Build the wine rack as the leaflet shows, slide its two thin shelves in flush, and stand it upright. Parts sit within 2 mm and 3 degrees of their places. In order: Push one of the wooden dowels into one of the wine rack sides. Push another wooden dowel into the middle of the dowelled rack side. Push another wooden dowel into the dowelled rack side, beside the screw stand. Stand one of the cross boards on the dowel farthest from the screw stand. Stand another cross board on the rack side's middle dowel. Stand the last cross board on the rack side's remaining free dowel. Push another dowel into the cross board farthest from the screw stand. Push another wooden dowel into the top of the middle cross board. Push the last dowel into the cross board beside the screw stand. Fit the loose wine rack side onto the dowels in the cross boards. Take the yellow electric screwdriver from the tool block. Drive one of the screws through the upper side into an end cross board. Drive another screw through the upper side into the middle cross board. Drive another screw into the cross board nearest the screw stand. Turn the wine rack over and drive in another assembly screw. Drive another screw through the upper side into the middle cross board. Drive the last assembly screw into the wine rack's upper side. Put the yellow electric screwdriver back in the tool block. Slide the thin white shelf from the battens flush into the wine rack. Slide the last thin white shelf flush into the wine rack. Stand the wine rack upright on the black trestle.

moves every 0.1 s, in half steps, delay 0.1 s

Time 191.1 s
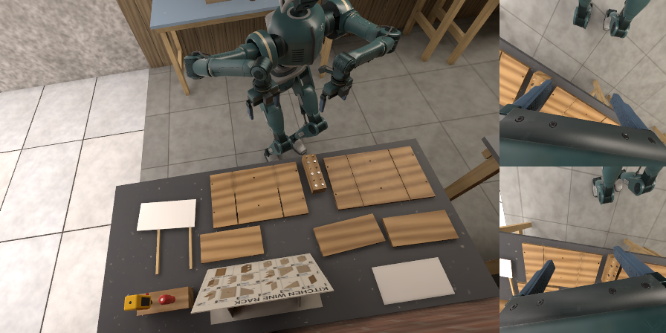C561 R490706428500600500586500551110e424669459 L564720444500600500586500551110e619680492

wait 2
R499500498500504500500
R496500498502508499500
R494502500500514497500
R493504498500518497500e492508507
R492504497502524496500
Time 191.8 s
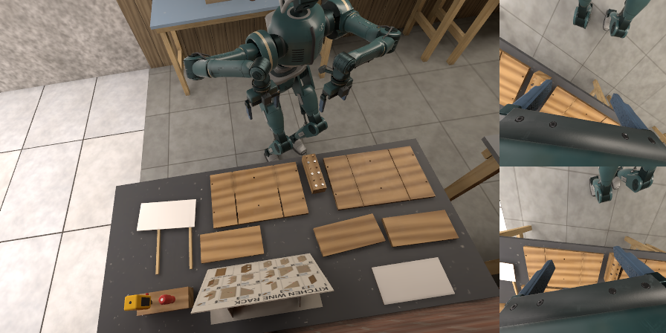C561 R489706428501600501589499547110e424671459 L564720444500600500586500551110e619680492

R490502495503530495500e491510508
R488506495503534495500e489514509
R488506495503538495500e489516509
R489508494505542493500e490522506
R489510494508546493500e490522506
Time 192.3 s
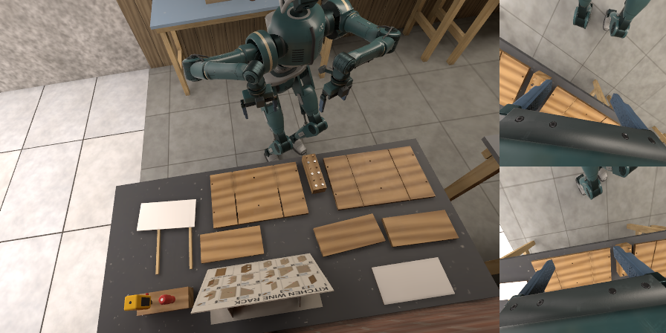C561 R486707427506600502598493517110e421674462 L564720444500600500586500551110e619680492

R492512494509550492500e490524506
R495512494509552492500e491530502
R498514494512552492500e493530501
R499516493515554492500e498534494
R505516493515556492500e499534493
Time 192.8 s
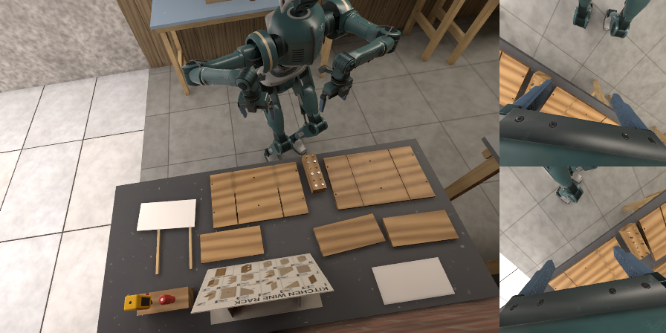C561 R485710425515599507595487471110e419681462 L564720444500600500586500551110e619680492

R510516494516556494500e502530490
R515516492517556495500e504530486
R519516491519556497500e507530481
R523514493520556498500e513530478
R526512493520554501500e516526476
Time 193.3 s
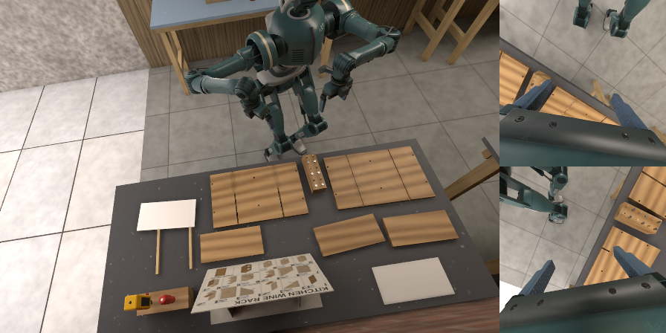C561 R488714423524596512568492427110e420689460 L564720444500600500586500551110e619680492

R530510492520554504500
R533508492518552505500e525530465
R534506494518552505500e523512469
R533500492516552510500e517480480 Le498502501
R533498492515550511500e520478474
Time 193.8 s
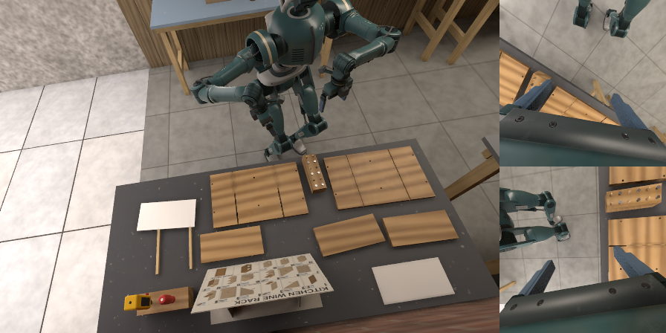C561 R497716421526595516527508404110e425696452 L564720444500600500586500551110e619680492

R535494491515554514500e524478473 Le501498502
R533494492513552515500e526480472 Le501498502
R526494493509548516500e524480476 Le501500502
R523490493506548516500e524476479 Le501500502
R520488493505546517500e524470482
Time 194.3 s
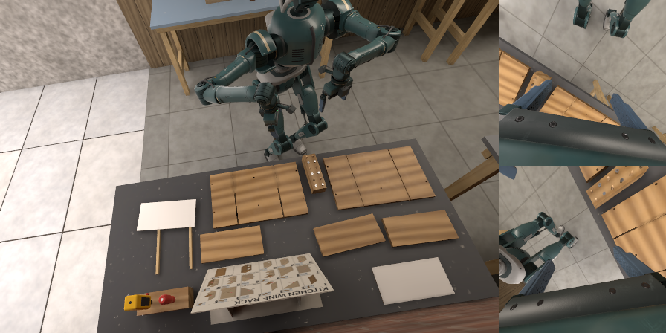C561 R504715419520597515482519403110e431691445 L564720444500600500586500551110e619679492

R518488490503546516500e519470486
R513486491500544516500e522468486
R511486491498542515500e516468491
R508486491498540515500e515470492
R504486489496538514500e514468495
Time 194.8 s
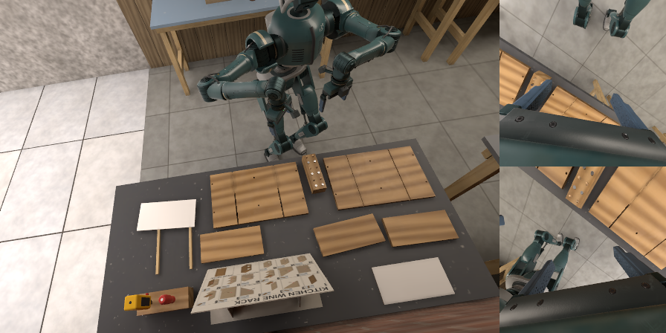C561 R508711417511599509443514419110e437683441 L564720444500600500586500551110e619679492

R499486490496536511500e510470499
R501486492495534510500e508472501
R499486493494530508500e507474502
R499488493495524507500e507476502
R498490494497520505500e504484502
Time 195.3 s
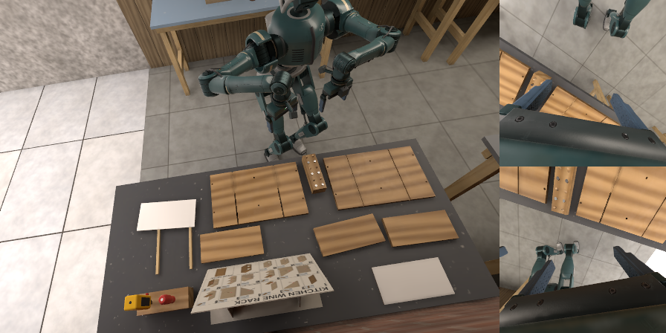C561 R508708415503600503421504439110e440676441 L564720444500600500586500551110e619679492

R496492495497516505500e504486502
R496494495495512504500
R499496498497508503500
hold
R500500500
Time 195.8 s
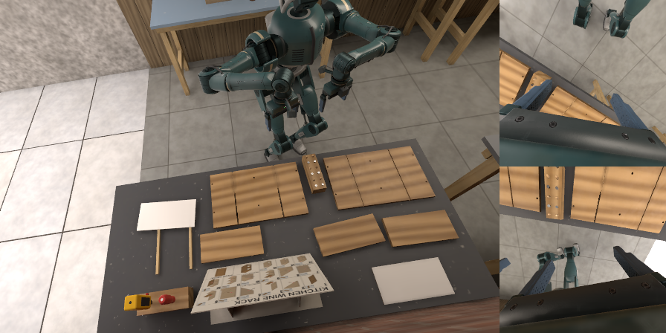C561 R508706414500600500414500449110e440672441 L564720444500600500586500551110e619680492

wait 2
L517496507500484500500e516482512
L534492515500466500500e532474525
L555486523500448500500
L566484530500436500500
L573480532500430500500
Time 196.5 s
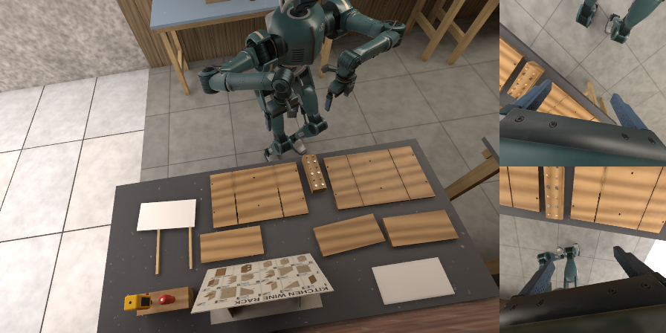C561 R508706414500600500414500449110e440672441 L571718446500600500573500568110e625676497

L574480533500428500500
L574480533500428500500
L574480533500428500500
L574482533501428502500
L573482532503428500500
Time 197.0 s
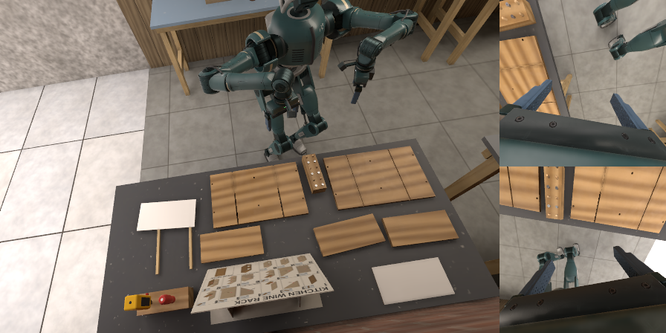C561 R508706414500600500414500449110e440672441 L588714454500600499524501597110e639673510

L573482532502428499500
L571482536500428500500
L571486539500428500500e534490563
L568490541500428500500e530488564
L565492544500428500500
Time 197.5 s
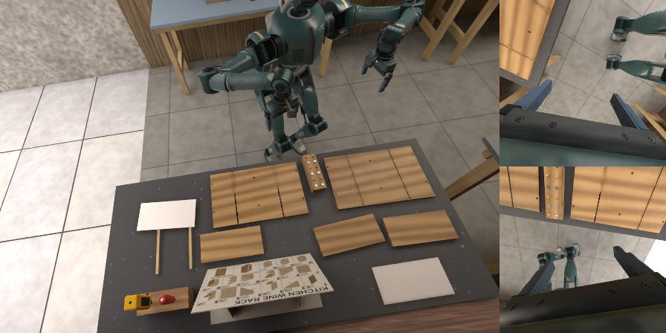C561 R508706414500600500414500449110e440672441 L609709464500600500455500589110e649672525

L563494548502428499500
L563496551502428499500
L562496552500430500500
L563498554500430500500
L562498555501428502500
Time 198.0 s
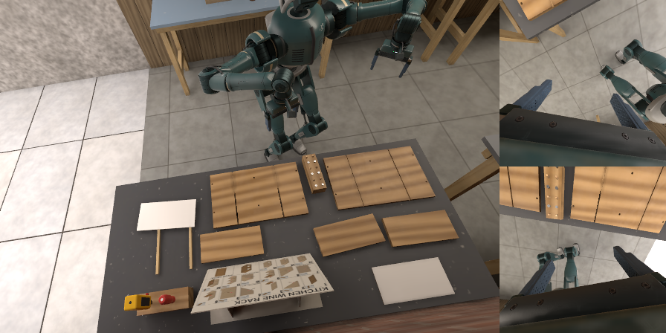C561 R508706414500600500414500449110e440672441 L625707477500600499410500543110e656672542

L562498552501428502500
L562496552500428500500
L562496552502428499500
L559498552502430499500
L551498543502442499500e500506548
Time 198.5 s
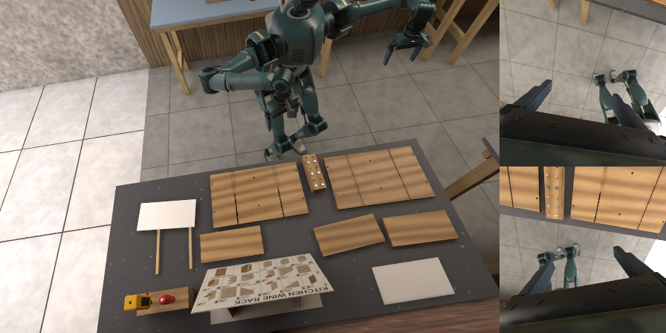C561 R508706414500600500414500449110e440672441 L642707491500600500402500480110e659675560

L539498532500456500500
L520498517500476500500
hold
hold
hold
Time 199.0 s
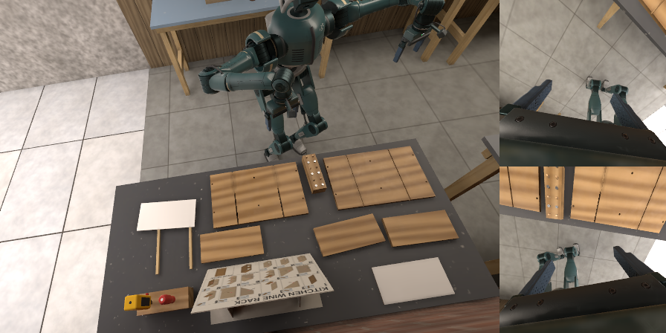C561 R508706414500600500414500449110e440672441 L650706498500600500414500449110e659677568

B500499499
B501496494
B502492487
B504487480
B505482473
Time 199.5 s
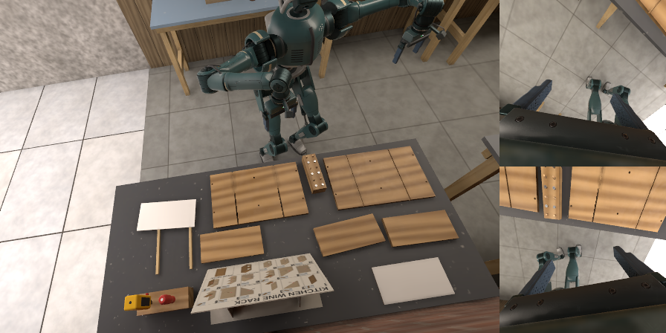C561 R505706413500600500413500450110e438672442 L648706495500600500413500451110e658677564

B506478467
B506474462
B507471457
B507468452
B508465447
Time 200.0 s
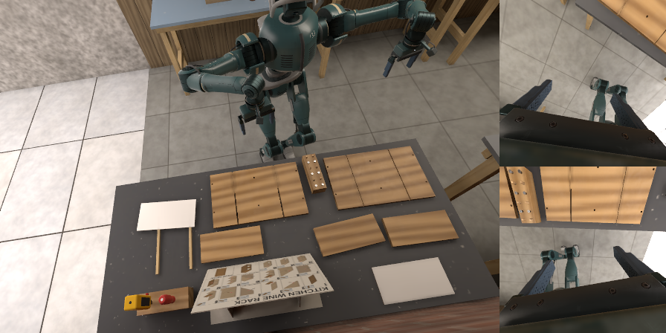C561 R484706409500600500408500460110e417672445 L635706475500600500408500460110e651677540

B508463444
B509462442
B509461441
B509460440
B509460440
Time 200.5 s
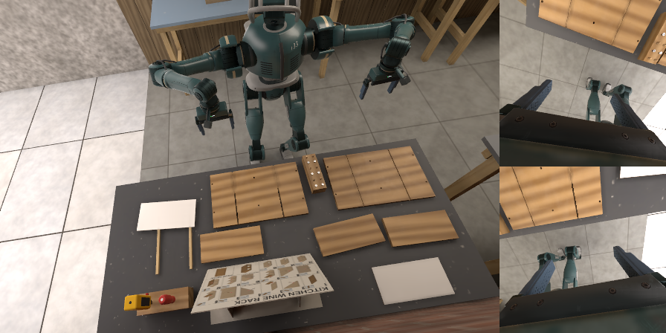C561 R439706408500600500402500481110e385672457 L601706439500600500402500481110e633677502

B509460440
B509462442
B508463445
B508466449
B507468453
